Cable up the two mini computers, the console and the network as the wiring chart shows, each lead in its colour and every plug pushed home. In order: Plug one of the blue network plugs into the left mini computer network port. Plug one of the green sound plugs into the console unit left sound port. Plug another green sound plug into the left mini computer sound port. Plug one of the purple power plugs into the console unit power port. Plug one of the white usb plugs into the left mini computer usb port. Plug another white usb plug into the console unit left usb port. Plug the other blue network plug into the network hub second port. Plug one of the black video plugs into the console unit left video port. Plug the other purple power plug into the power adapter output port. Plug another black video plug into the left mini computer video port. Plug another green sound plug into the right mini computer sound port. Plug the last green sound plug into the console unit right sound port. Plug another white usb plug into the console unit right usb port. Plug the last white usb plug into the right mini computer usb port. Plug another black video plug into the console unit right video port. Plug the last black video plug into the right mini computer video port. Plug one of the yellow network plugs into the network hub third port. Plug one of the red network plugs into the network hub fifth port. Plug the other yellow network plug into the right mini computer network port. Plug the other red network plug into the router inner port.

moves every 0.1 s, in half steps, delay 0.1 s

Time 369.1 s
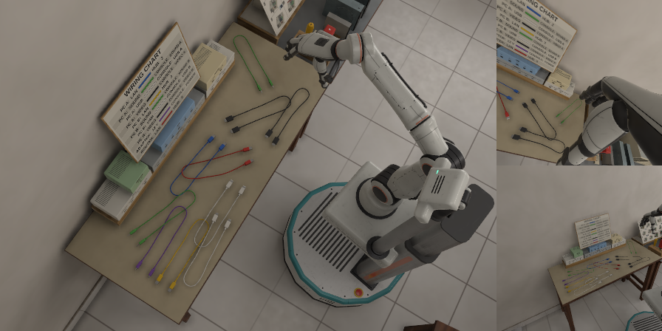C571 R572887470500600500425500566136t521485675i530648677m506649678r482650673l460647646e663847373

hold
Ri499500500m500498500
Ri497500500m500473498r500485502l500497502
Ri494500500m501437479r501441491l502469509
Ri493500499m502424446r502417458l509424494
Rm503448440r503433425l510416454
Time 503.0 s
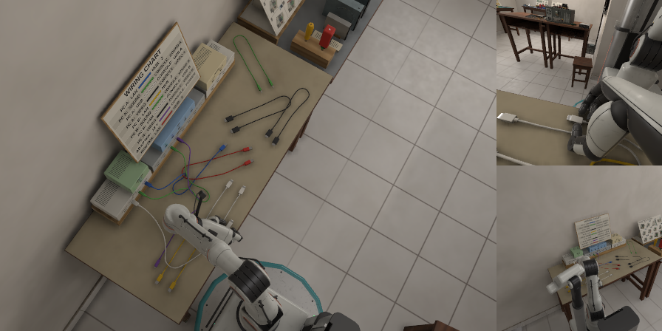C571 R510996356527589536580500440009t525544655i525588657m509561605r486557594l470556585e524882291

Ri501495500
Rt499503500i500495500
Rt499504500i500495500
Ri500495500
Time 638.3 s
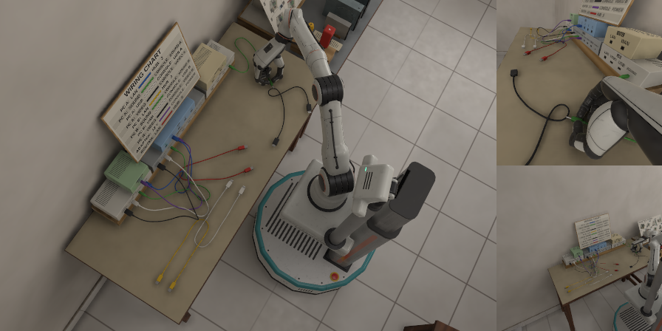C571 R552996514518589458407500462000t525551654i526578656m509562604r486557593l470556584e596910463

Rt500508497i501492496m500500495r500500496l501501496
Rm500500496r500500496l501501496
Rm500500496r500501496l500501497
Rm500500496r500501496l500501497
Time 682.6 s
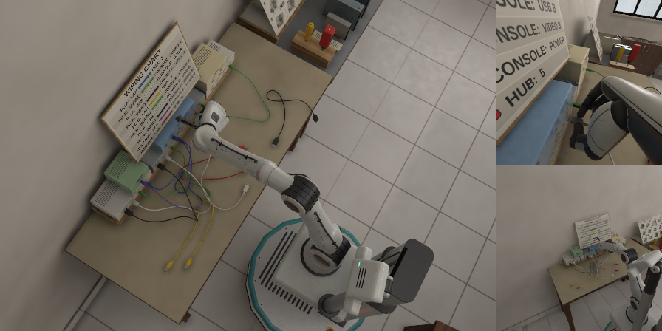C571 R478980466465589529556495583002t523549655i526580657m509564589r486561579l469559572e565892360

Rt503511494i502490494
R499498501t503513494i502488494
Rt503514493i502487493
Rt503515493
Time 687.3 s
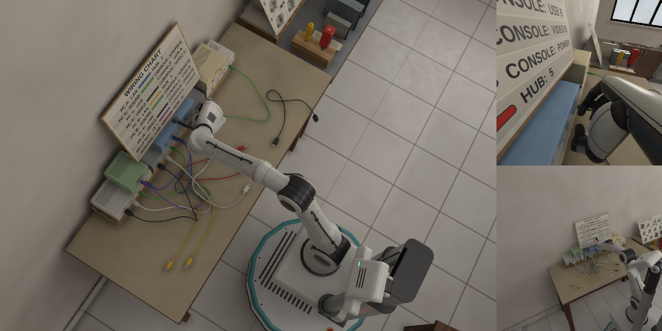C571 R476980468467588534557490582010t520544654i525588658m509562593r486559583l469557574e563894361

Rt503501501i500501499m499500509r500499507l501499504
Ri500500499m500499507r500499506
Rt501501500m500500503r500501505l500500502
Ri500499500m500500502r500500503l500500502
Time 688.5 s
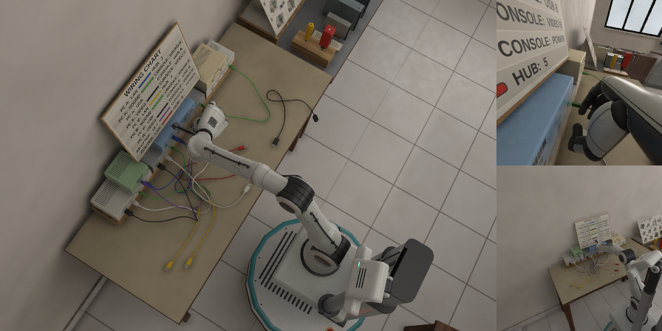C571 R479982466473588539559483579010t524544655i525589656m509562605r486557594l470556584e562894360

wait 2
Rt500505500i500495500
hold
Ri501494500
Rt500503500i501494500
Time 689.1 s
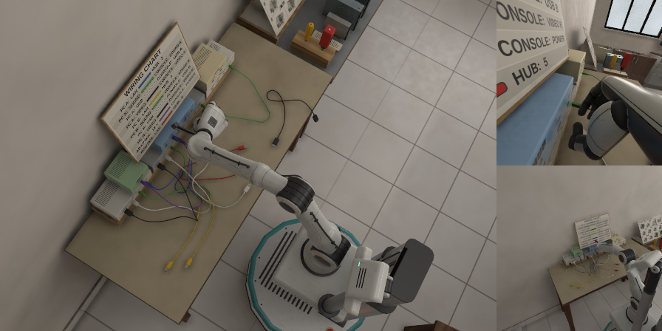C571 R479982466473588539559483579005t524548655i525586657m509562605r486557594l470556584e562894360

Ri501494500
Rt500503500i500494500
Rt500504500i500494500
Rt500504500i500495500
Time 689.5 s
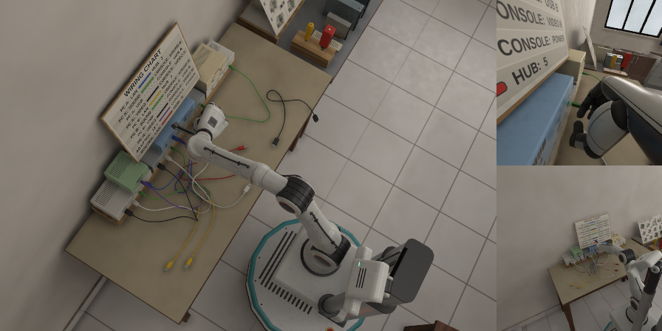C571 R479982466473588539559483579000t524551655i526579657m509562605r486557594l470556584e562895360

Rt500504500
Rt500504499i500498499
Rt500505499
Rt500501499i500497499
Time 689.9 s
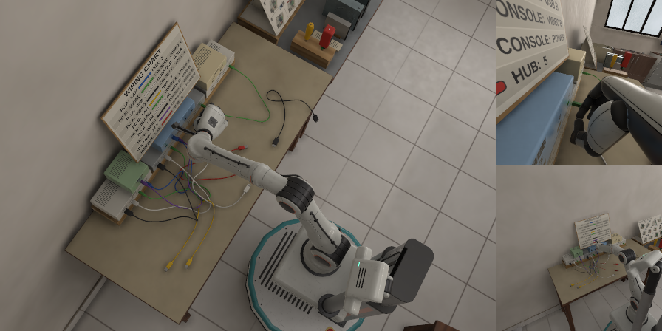C571 R479983466473588539559483579000t524556655i526575657m509562605r486557594l470556584e562895360

Rt501501499i501496498m500500497r500500497l500500498
Rm500500495r500500496l500500497
Rr500500496l501500496
Rt500502499i500498499m500500496r500501496l501501497
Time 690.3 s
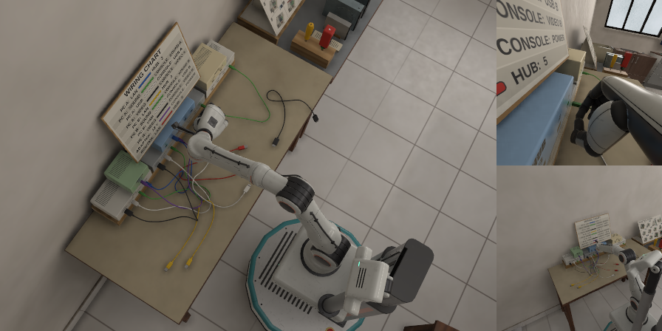C571 R479982466473588539559484579000t525556654i527574657m509562601r486557591l469556582e562894360

Rm500500497l500501497
Rm500500497r500501497
hold
Rt500500499i500500499m499500500r499500500l501500501
Rt500494500i499508500m500500503r500500503l501500502
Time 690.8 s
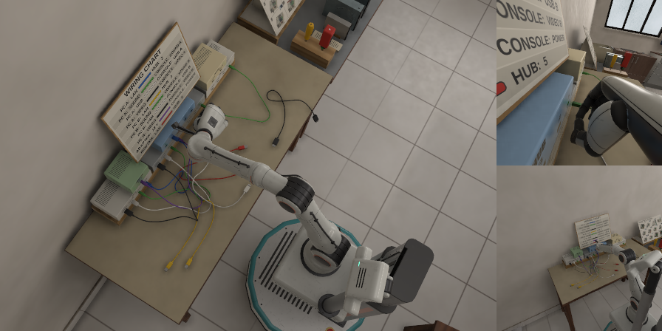C571 R479982466473588539559484579000t524556654i527574657m509562597r486558586l469557578e562894360

Rt500488500i498515500m500501505r500498504l500500502
Rt500487500i498516500m500501505r500498505l500500502
Ri499512501r500500503l500500502
Rt500497500i499509501m500500502r500500502l500500502
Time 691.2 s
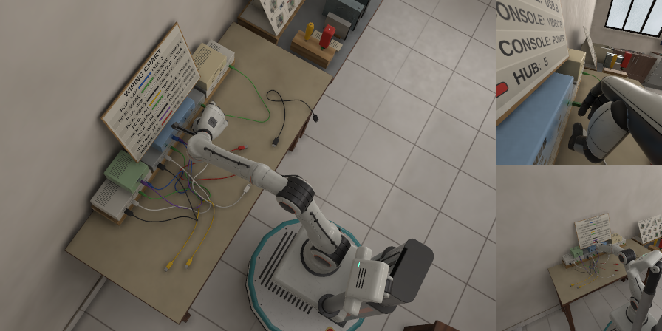C571 R479982466473588539559483579011t524544654i525588656m509563603r486556592l469557581e562894360

Rm500499502r500501502l500500502
Ri499504501
Rl501499502
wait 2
R518500487492510509500i499502501
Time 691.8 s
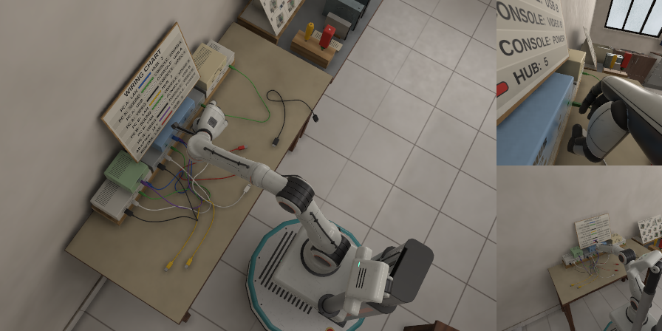C571 R479982466473588539559483579014t524542654i525592656m509562605r486557594l470556584e562894360

R532498472483520515500i499501502
R533498465482528516500i499499501
R527500468485530513500i500498500
R519504474490534507500i500498499
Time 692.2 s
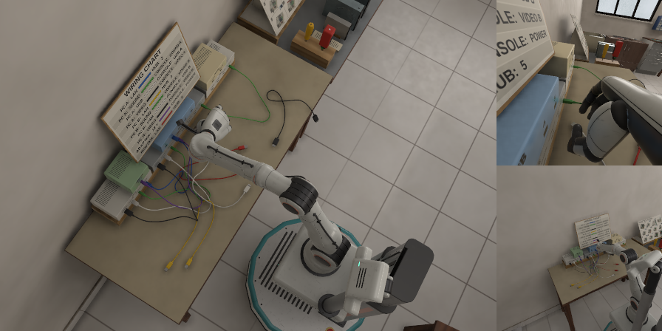C571 R484982461470589535570495572015t524542654i524594658m509562605r486557594l470556584e564892359

R512504478497536503500i500498499
R506508481499536499500
R507512487499536499500
R503522497499536499500
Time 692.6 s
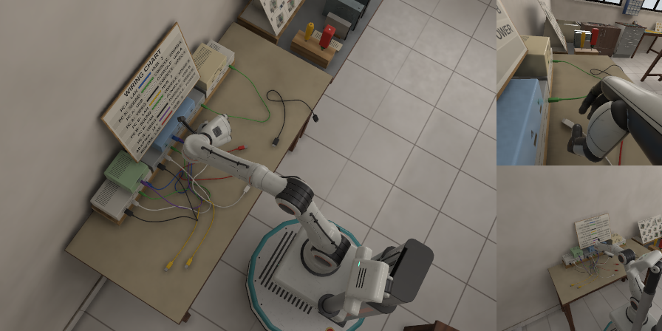C571 R487983456476589539586500551014t524542654i524592657m509562605r486557594l470556584e560895359

R497526506500532500500
R497518506500518500500
R501504501500506500500
hold
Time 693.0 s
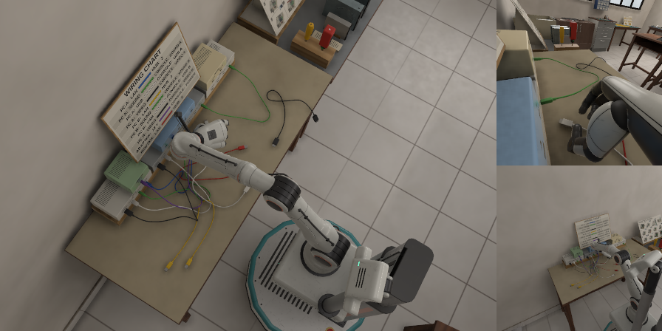C571 R487988457486589543595500531014t524542654i524592657m509562605r486557594l470556584e552903364

R501498499
R500500500
hold
R497506509
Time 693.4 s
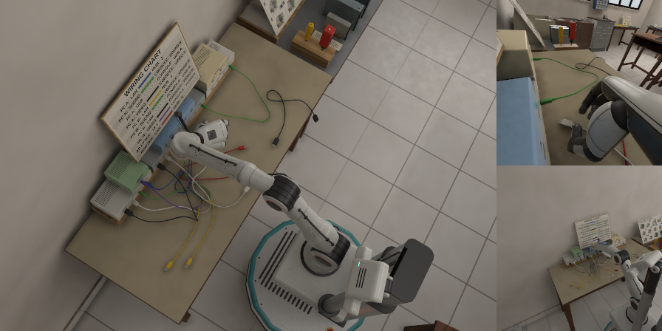C571 R487988457486589543595500531014t524542654i524592657m509562605r486557594l470556584e552903364

R492522526499502499500
R493534531499504499500
R496540521
R499528507
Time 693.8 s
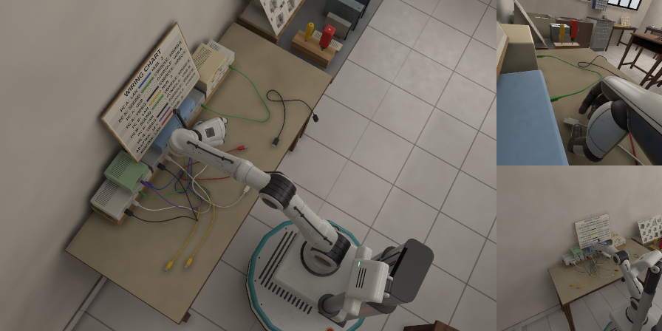C571 R486993461487590543596499529014t524542654i524592657m509562605r486557594l470556584e548908367

R501512501
hold
Rt500501500i500498500r500500499
Rt501504499i501496499m500500497r500500496l500500497
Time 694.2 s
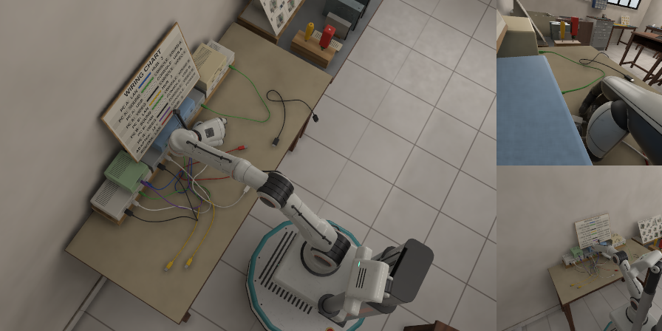C571 R486996462487589543596500529013t524542654i524591656m509562605r486557594l470556584e547909368

Rt500507498i501493497m500500495l501500496
R501502499t500508497i501492497r500500496l501501496
Rt500506498i501494498m500500495r500500496l501501496
Rt500504499i500496499m500500496r500500496
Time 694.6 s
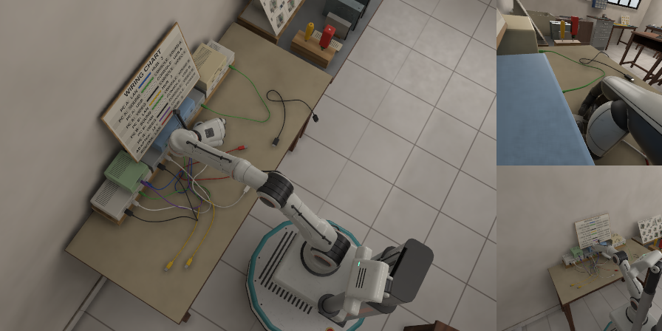C571 R486997462487589543596500529002t525549652i526584654m509562600r486557589l470556580e547909368

Rt500503500i500497500m500500496r500501496l500501497
Rt500501501i500499501m500500496r500501496l500501497
Rm500500496r499501496l500501497
Rt500502500i500498500m500500496r499501496l500501497
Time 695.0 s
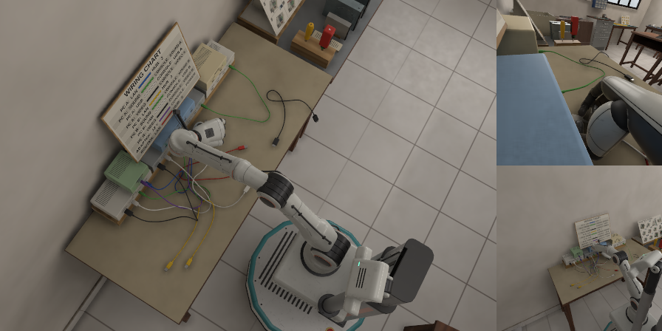C571 R486996462487589543596500529002t525550653i526583655m509562594r486558584l470558576e547909368

Ri501497499m500501497
Rt500504499i501496499m500501497r500502498l500501498
Rt500505499m500502498
Rt500502499i500498499m500501500r500501500
Rt500499500i499500500m500499502r500499501l500499501
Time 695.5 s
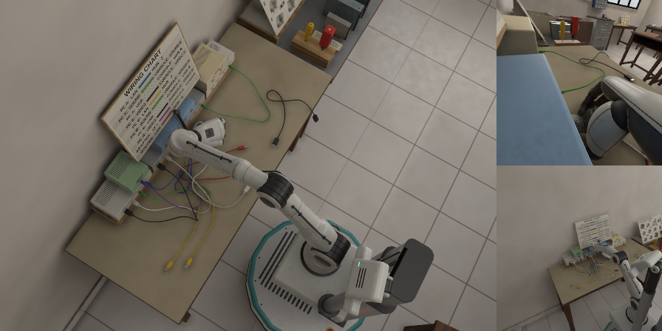C571 R486996462487589543596500529002t525550653i526583655m509564589r486560580l469559572e547909368

Ri500501500
Rt500498500i500502500
Rt500497500i500503500
Rt500496500i499503500
Rt500495501i500504500
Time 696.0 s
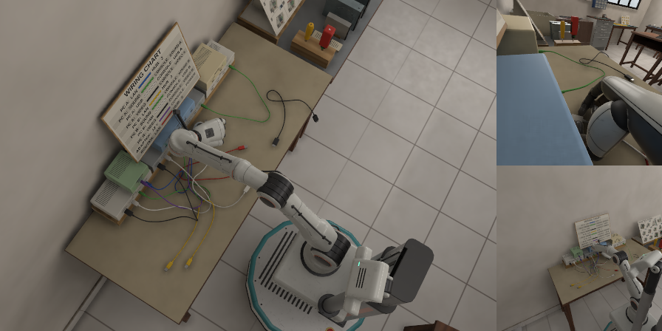C571 R486997462487589543596500529004t525549652i526585655m509563591r486559581l469558573e547909368

Rt500495501i500503500
Rt500496501i500503500
Ri500501500
hold
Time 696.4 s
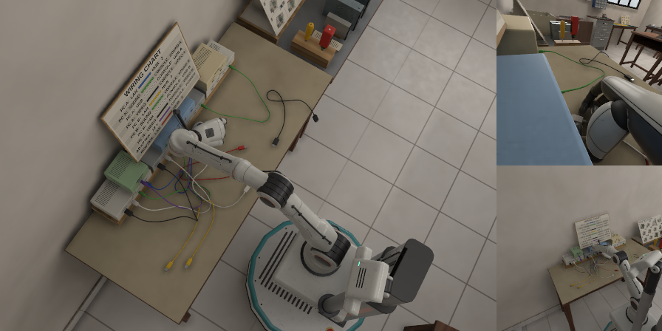C571 R486997462487589543596500529011t525543653i525589655m509563591r486559581l469558573e547909368

Rt499498501i500499500
R503498500
hold
R501486496
R502466489t499500500
R508456480i500501501m500499505r500499503l501499503
R512462473t500501500i499502501m500500508r500497505l501498505
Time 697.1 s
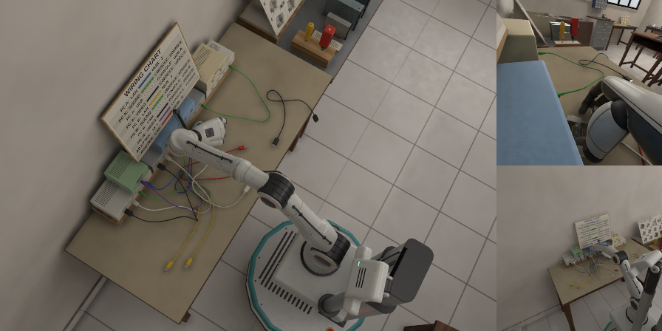C571 R486993461487589543596500529012t525542654i525589655m509563591r486559581l469558573e548908367

R509474476t500500501i499502501m500500509r500499508l501499504
Rm499500508l501497504
Rr500500503l501498504
Rm500500503r500500503l501499504
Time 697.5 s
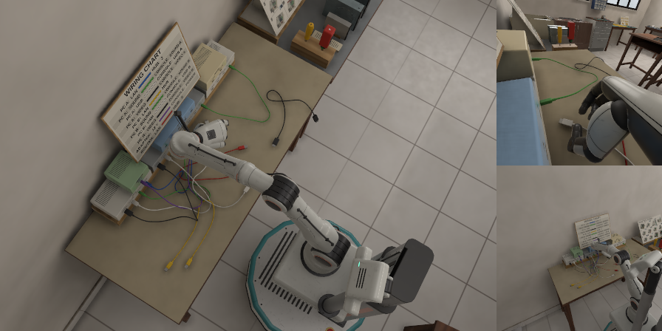C571 R487988457487589543596500530013t524542654i525591656m509562602r486557589l470556579e551904364

Rm500500502r500500503
R500506508l500500502
R495522526499502501500r500500502l500501502
R495534531
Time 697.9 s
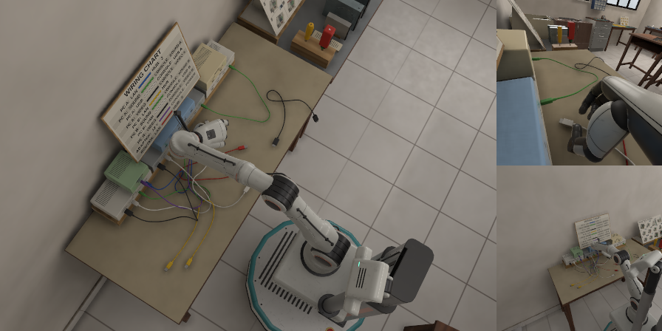C571 R487988458487589543596500529013t524542654i525591656m509561605r486557593l470555583e551904365

R498538520501502501500
R502528507
hold
hold
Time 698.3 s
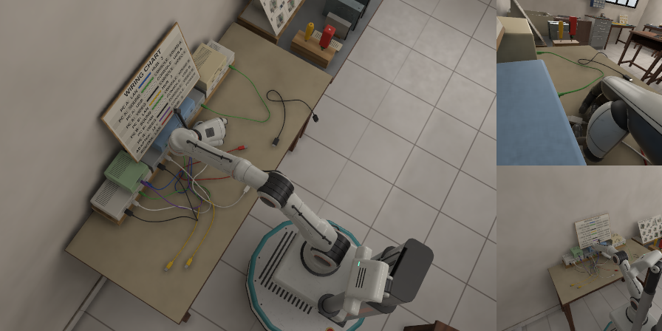C571 R486996462487589543596500528013t524542654i525591656m509561605r486557594l470556585e547909368

R501500499i500500501
hold
R501502499
hold
R503504500
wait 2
Rt500505500i500495500
hold
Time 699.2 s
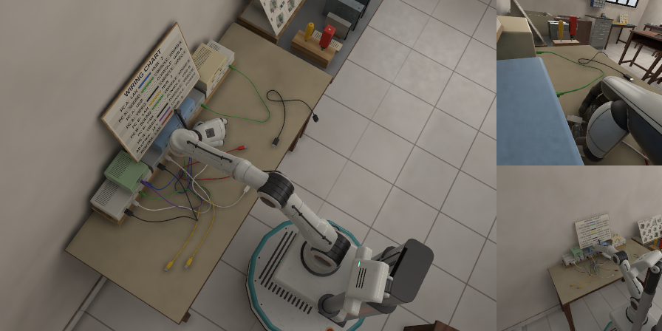C571 R486996462487589544596500528013t525542654i525591656m509561605r486557594l470556585e548909368

R500506500
Ri500496500
R501504499t499502501i500496501
Ri500496501
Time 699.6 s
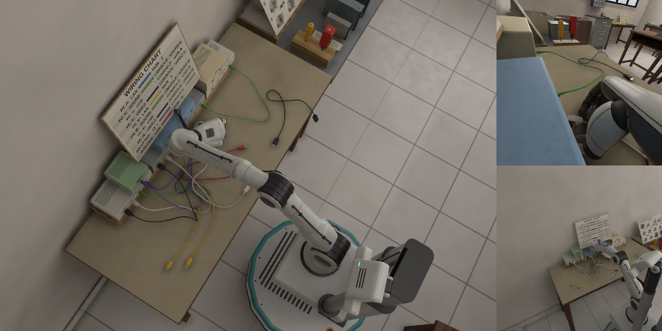C571 R486996462487589544596500528006t525547654i525586656m509561605r486557594l470556585e548909368

Rt499503500i500495500
Rt500504500i501495500
Rt499499500i500499500
Rt500502499i501497499m500501499r500501499l500500499
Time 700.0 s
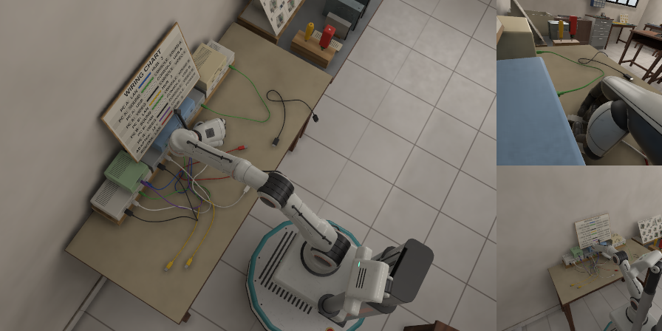C571 R486996462487589544596501528002t525548655i526582657m509561605r486557594l470556585e548909368

Rt500506497i501494497m500500496r500500496l501500496
Rt500509497i501492496m500500495
Rt500508497m500500495r500500496l501501496
R503502500t500509497i501492496m500500495r500500496l501501496
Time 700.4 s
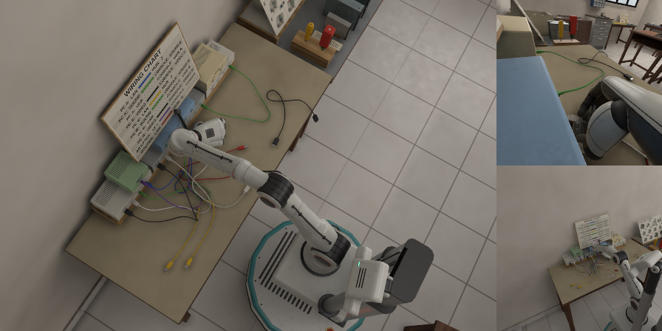C571 R486996462487589544596500528001t525549654i526581656m509562600r486557590l470556581e548909368

Rm500500496r499500496
Rm500500496r499501496l500501497
Rm500500496r500501496l500501497
Rm500500496r500501496l500501497
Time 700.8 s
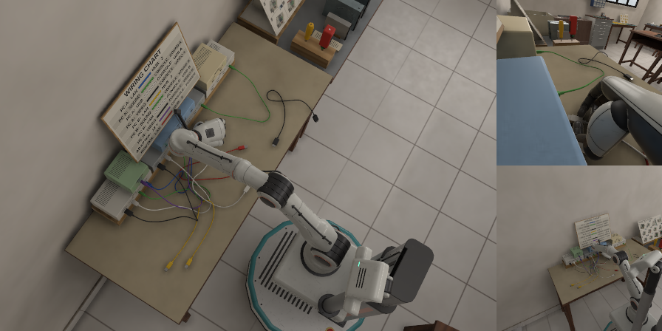C571 R486996462487589544596500528001t525549654i526581656m509562595r486557585l470557576e548909368

Rm500501496r500501496l500501497
hold
Rm500502498r499502498l500501498
R507492496t501513495i502488494l500501499
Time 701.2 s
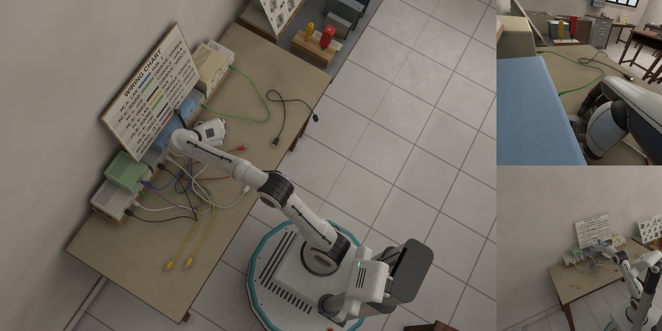C571 R486996462487589544596500528002t525549654i526581656m509563590r486558581l469559573e548909368

R517474488t501514494i502487493r499502499
R523458481t501513495i502488494r500502499
R526452475t501511496i502489495
R522464479t501512495i502488494
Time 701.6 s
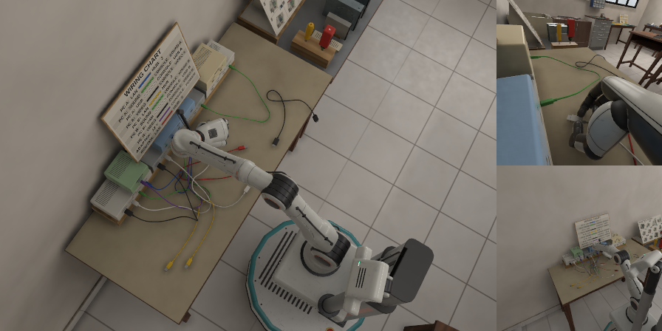C571 R489990459487589544596501528002t525550654i526581657m509564589r486560579l469560572e551905366

R512482490t502513494i503486493
Rt502514493i503485492
Rt501512494i502487493m500500499
Rt500508497i501491496
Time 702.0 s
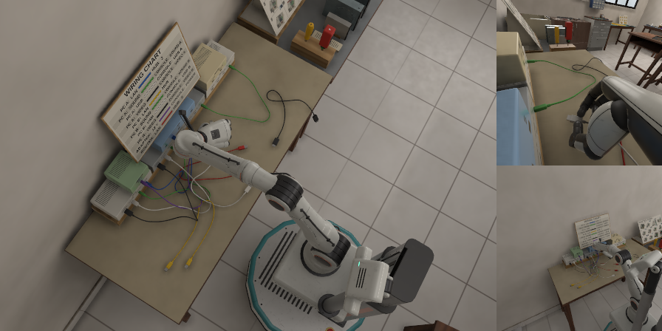C571 R491987457487589544596500528002t525550654i526581657m509564589r486561579l469560572e554901364

Rt500506498i501493497
hold
R512488493t501506497
R525472485500498500500
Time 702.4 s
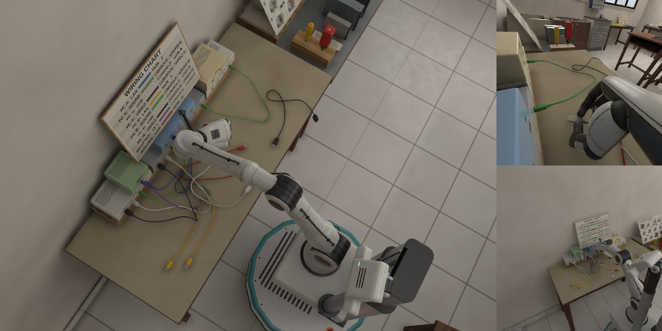C571 R492987457487589544596500528002t524549655i526581657m509564588r486561579l469560572e554901364

R532456483500490500500t501507497i501493496
R529448486500480497500t501509496i502491495
R518456492500472497500t501510496i502490495m500500501
R506472500500468497500t501512495i502488494
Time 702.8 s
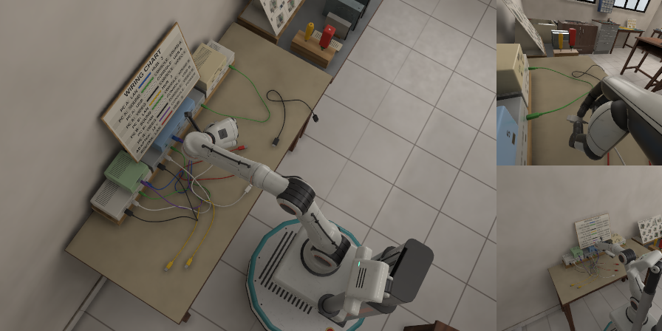C571 R497978454483589542592499538002t525549654i526581657m509564588r486561579l469560572e562894359

R500486506500466497500t502513494i503487493
R499492507501466499500t502515493i503486492
R500498506503466500500
R500502503503466497500
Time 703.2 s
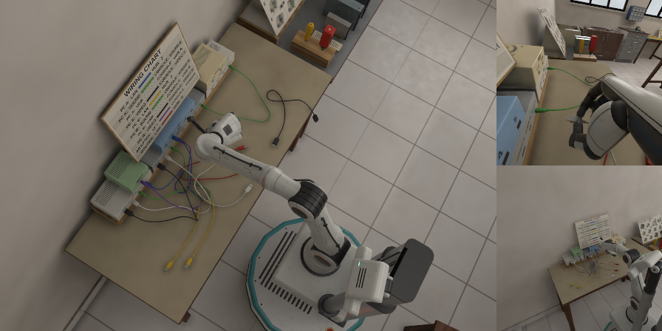C571 R496975455474589537579498561002t525550654i527581657m509564589r486561579l469560572e570888354

R493508507503466497500
R485514513503468500500
R475518518501476501500
R467520521
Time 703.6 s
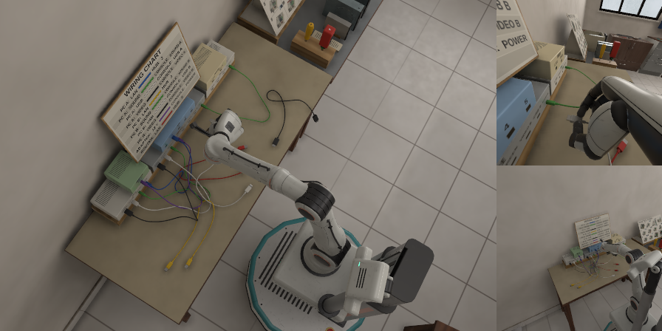C571 R493978457468589531562496578002t525550654i526581657m509564589r486561579l469560572e576886353

R475512515
R492504506
R501496501501500501500t502513494m500500499
Rt501509496i501491495
